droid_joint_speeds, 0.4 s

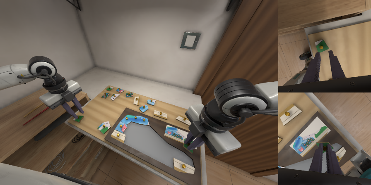R joints 118 38 -114 130 -78 72 -32, 328 -137 77, 1 -1 -100, -89 -45 -1, 10. L joints 93 86 -91 121 -89 91 -70, 350 394 66, 0 -1 -100, 97 -24 1, 24. Torso joints 350. Base. Camera 151 20 467, 72 18 -67, 24 -97 0

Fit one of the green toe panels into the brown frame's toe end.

[-0.07, -0.07, 0.05, 0.23, -0.12, -0.04, -0.42, 1.00, -0.04, 0.08, -0.03, -0.04, -0.04, -0.05, 0.00, 0.81, 0.000, 0.000, 0.000, 0.000]
